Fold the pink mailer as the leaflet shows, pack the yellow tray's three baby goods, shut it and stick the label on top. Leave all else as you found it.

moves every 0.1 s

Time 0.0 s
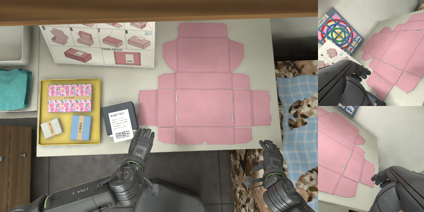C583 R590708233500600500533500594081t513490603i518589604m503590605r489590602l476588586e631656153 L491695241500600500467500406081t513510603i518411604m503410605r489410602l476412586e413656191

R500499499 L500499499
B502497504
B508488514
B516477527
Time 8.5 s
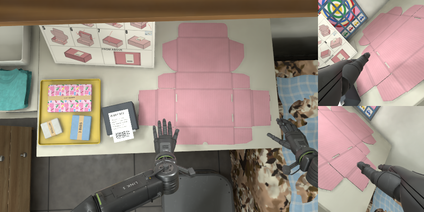C583 R613715245500600492497508600036t561573571i522619583m503624590r486615588l470597579e679641197 L510714242500600491503491400023t547413562i522382585m503372586r485378582l466397572e446640192

Rt484521488i501502497m500508493r499509491l496507492 Li500497497l500500499
Rt492507495r499504497l498504495 Ll500501500
R499501502499500500500t494504498r499502498 L499501502t499500500l500500499
R494509517498500500500i500500499 L495510518498501500500i500499499
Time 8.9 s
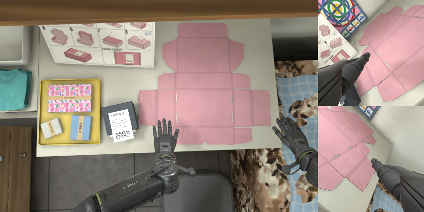C583 R613715246500600491497509600024t548587562i523618585m503629586r485621583l467601575e679641198 L509715242500600491503491400025t547413562i522380582m503372586r485378582l466397571e446640192

R489519534496501500500t498501500 L489520537496501500500i500499499l500499500
R485526547495501500500i500501499r500501499e466503540 L485527551495501500500
R483529552495501500500i500504496 L484529556495501500500i500499499
R483529552495501500500 L484528556495501500500
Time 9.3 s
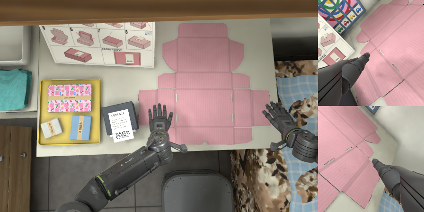C583 R609723259500599485498515599024t547587563i522618585m503629586r485622581l467601575e669642210 L505723257500599485502485401025t547413562i522379581m503372586r485378582l466396571e451642199

R483528551495501500500 L484527555496501500500e530509532
R483528551496501500500i500501499 L484527555496501500500
R484528548496501500500 L485527553497501500500
R488524534i500501499e465518518 L490523537498500500500
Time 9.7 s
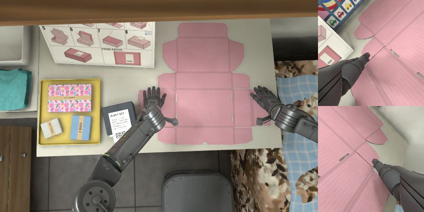C583 R602734279500597477500523597025t547587563i522620582m503629586r485622581l467601574e653648221 L498734279500597477500477403025t547413562i522379581m503372586r485378582l466396571e462646210

R494521516l499502497e479514509 L495520518
R499517503i500501499e490511503 L498517504
R501515498e493511502 L500515498
R501511499e495509501 L500510499
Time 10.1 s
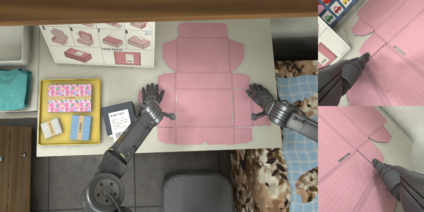C583 R601740282500598478500522598026t547587563i523621581m503630585r485622581l467601574e648653223 L498740281500597478500478403026t547413562i522379581m503371585r485378582l466396571e466651213

Rm501501499e496505501
hold
Ri500498502 Lm501501502
hold
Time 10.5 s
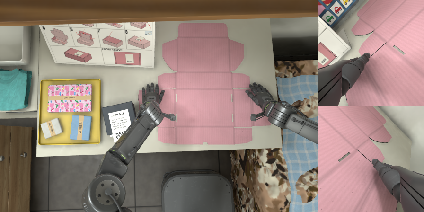C583 R601741282500598479500521598026t547587563i523621582m504631583r485622581l467601574e647654223 L497741281500598479500479402026t547413562i522379581m503370584r485378582l466396571e467652213

R500502498i500499501m500498502 L501501498m501502502
R496501495i500500499 L504501495
R493500492m500498501 L508500492m501502502
R489498489m501496503 L511498489
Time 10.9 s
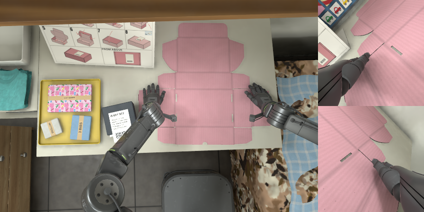C583 R599741281500598479500521598027t547587563i522621580m502632581r485622581l467601574e647653223 L499741280500598479501479402027t547413562i522379581m502369583r485378582l466396571e466651213

R489497487m502496504 L512497486i500502502m503502503
R494498484i501500500m502494507 L511498484i501500500m503503504
R501499483i500500501m502496505 L510499482i501500500m502503504
R507500481m501496505 L509499480i500500499m501503504
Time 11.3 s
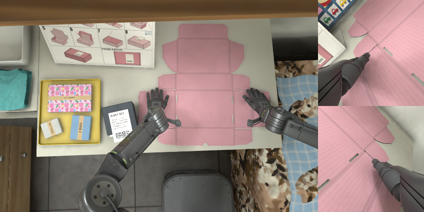C583 R598740276500598479500521598026t547587563i523621580m504629584r485622581l467602574e649653223 L502741275500598478501478402026t547413562i523379581m504370584r485378582l466396571e465650212

R510500480m501498502 L510499477499500500500m501504505
R511500477499499500500m501498503e515496492 L511499474m501503504e495497497
R512500475e515495492 L512500472m501502502
R513500473 L513500471499499500500m501503503
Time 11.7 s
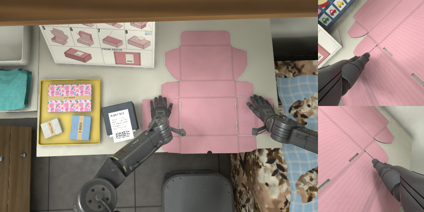C583 R602741268501598479499521598026t547587563i522621581m504630584r485622581l467602574e655651220 L506740267500598478501478402025t547413562i522380581m503371586r485378582l466396571e462649210

R513500472499499501500m500496505 L513500469m502503504
R513500472m500495505 L514500469
R513500472499499500500m499495505 L514501468m502502502
R513501472 L513501469
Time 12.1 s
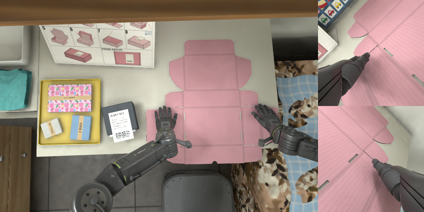C583 R606740259500598479498521598025t547587563i522621581m504628586r485622581l466602573e662651215 L511740256500598478502478402025t547413562i522380581m503371586r485378582l466396571e459650207

R513501473499499500500m500496505 L513501470499499500500m503501501
R512501474 L512501472m503502501e499502499
R511501476499499500500e512497489 L511500475e500502500
R510501479e510497491 L510500478m502504503e500501500
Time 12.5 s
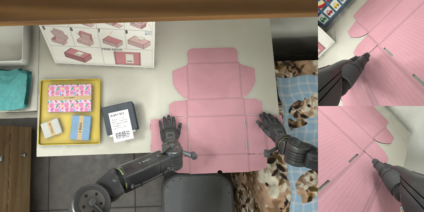C583 R611740250500598479497521598025t547587563i522621581m504629586r485622581l466602573e668651210 L515740247500598478504478402025t547413562i522380581m504371585r485378582l466396571e458651206

R508500483m500496504l500500499e508498492 L508500481m502504503e499503499
R507497491e507500493 L503497489m502502502e499499499
R505494497499499500500e506499494 L499493497m502501501
R507488500502496500500m500497503l500500499e511500488 L495487500503504499500
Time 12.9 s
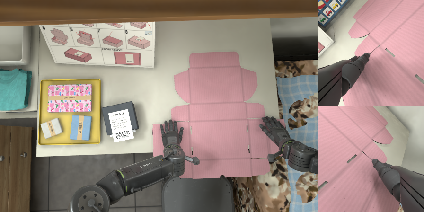C583 R613740247501598479497521598024t547587563i522621581m504626588r485622581l467601575e672650207 L517740243500598478503478403024t547413562i522380581m505373587r485378582l466396571e457651205

R508482500506492500500m499500500 L492482499506508499500m499499500
R510478499509490501500m500503497l500501499 L490478497509510499500m498498499
R510478498509489501500l500503496 L490478497509510500500
R508485498 L493485498507507500500
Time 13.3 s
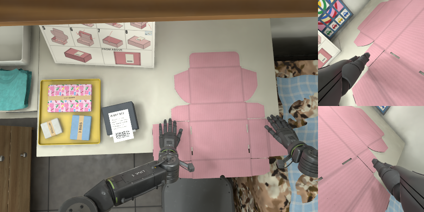C583 R616732247502599489484512598025t547587563i522621581m504628587r485622581l467601575e678649200 L513732243499599488492488401025t547413562i522380581m504371585r485378582l466396571e452648200

R504493499503496500500m500501499 L496493500
Rl499502497
hold
L500500499
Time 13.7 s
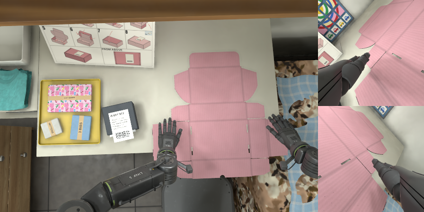C583 R617731248502599490482510598025t547587563i522621581m504629586r485622581l467601575e679648198 L512731244499599490490490401025t547413562i522380581m504371585r485378582l466396571e450647198

hold
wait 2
L500500499
hold
L500500498
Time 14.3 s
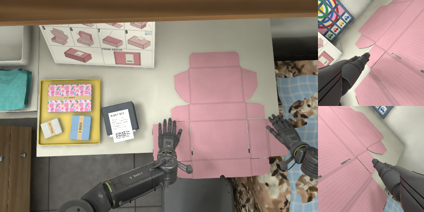C583 R617731248502599490482510598025t547587563i522621581m504629586r485622581l467601575e679648198 L513731243499599490490490401025t547413562i522380581m504371585r485378582l466396571e450647198

hold
hold
hold
R506500503500495500500 L509505489506507498500
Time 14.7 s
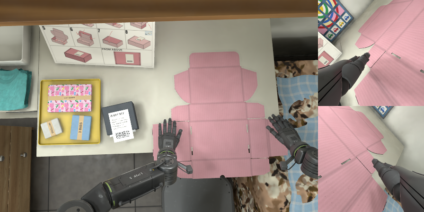C583 R617731248502599490482510598025t547587563i522621581m504629586r485622581l467601575e679648198 L513731243499600490490490401025t547413562i522380581m504371585r485378582l466396571e450648198

R512501508500489500500 L519511479513514496500
R517501512500485500500 L527515472518519494500
R518500514500484500500 L530515471520520493500
R518500514500484500500e503500494 L531515470519520493500
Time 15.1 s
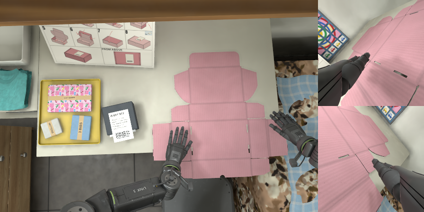C583 R623732252504599490465511593025t547587563i522621581m504629586r485622581l467601575e680646196 L522736235505599511468512406025t547413562i522380581m504371585r485378582l466396571e449656194

R517500515500483500500e503502495 L531515469517520494500
R517501515500483500500e502505496 L530514465513518495500
R517500516501484500500e500502500 L528512461509517496500
R517500517501484500500 L526510457505515497500
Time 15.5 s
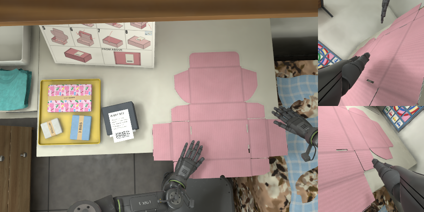C583 R629732258506599491447511584025t547587563i522621581m504629586r485622581l467601575e681647194 L533741223514596524449528418025t547413562i522380581m504371585r485378582l466396571e450666191

R516500518501484500500 L524510456503515498500e503524489
R515501519501483501500 L524510456501514498500
R514503519502484501500 L523510456501514498500
R511506520503484503500 L524509456501514498500
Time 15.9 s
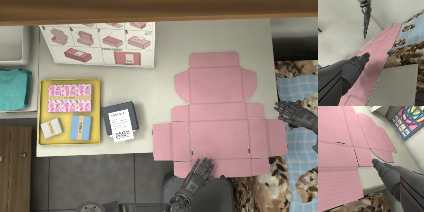C583 R634733265506600493431509572025t547587563i522621581m504629586r485622581l467601575e680647197 L542745208520595523437531429025t547413562i522380581m504371585r485378582l466396571e451674188

R509509520504485505500 L523510459501513498500
R506513521506487507500 L516513472501509499500e507519493
R503516521508488509500 L508516486e505515493
R501518520509490510500 L501518496
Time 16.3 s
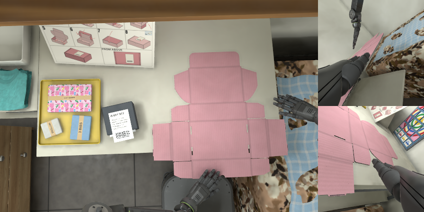C583 R636737272499600499421500561025t547587563i522621581m504629586r485622581l467601575e677656199 L548749199524595522430532436025t547413562i522380581m504371585r485378582l466396571e454681186

R499519520509490511500 L500518500
R498519520509491511500 L499518500
R495519521509492511500 L499517500r500499499
R480518523509496510500e467539513 L499512500
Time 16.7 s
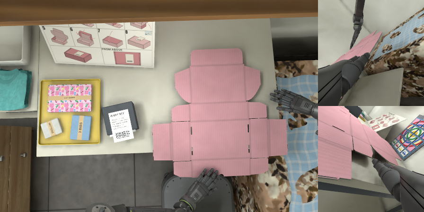C583 R634745281483598509416480550025t547587563i522621581m504629586r485622581l467601575e669670203 L548756199524595522430533436025t547413562i522380581m504370585r485377580l466396571e456685184

R464517525508501510500e463537513 Lm500501501r500500499
R452514526506505508500e461532514 Lm500501502r500501501
R448510527505506506500e460524516 Lr500500499
R447505527503506504500 Lr500502502
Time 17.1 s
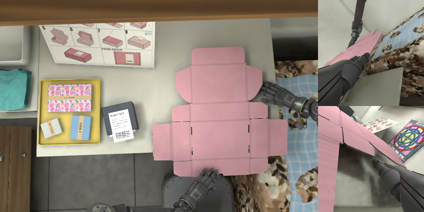C583 R618750291473595517421469552025t547587563i522621581m504629586r485622581l467601575e656681207 L548757199524594522430533436026t547413562i522380581m504370585r485377580l466396571e456685184

R450501525502506502500 L500499499
R465498518 L500493499
L500487499m499501501r500502502
L500482499m499500499
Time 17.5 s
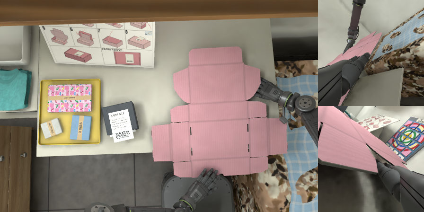C583 R607750297473594518423467555025t547587563i522621581m504629586r485622581l467601575e646683212 L548754199524595522430532436025t547413562i522380581m503372587r485379582l466396571e455684184

R500498499 L500480502m500498498r500500501
L499481515500496500500m500499498r500499500e497488509
L496484530499491501500m500498497e500488513
L495486542499488501500e502488516
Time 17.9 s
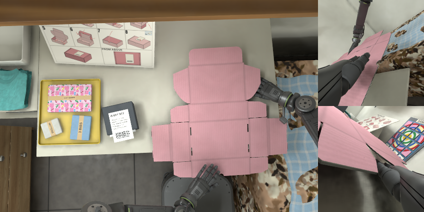C583 R607750297473594519423467555025t547587563i522621581m504629586r485622581l467601575e646683212 L547748206522595523434531431024t547413562i522380581m503373588r485378582l466396571e454681186

Ri500500499 L495489546499487501500m500498497r500500499e504490516
R500499499 L496492547500487501500r500499499e506492516
L496496547500488501500r500500499e509494516
L496498548500488501500e510495517
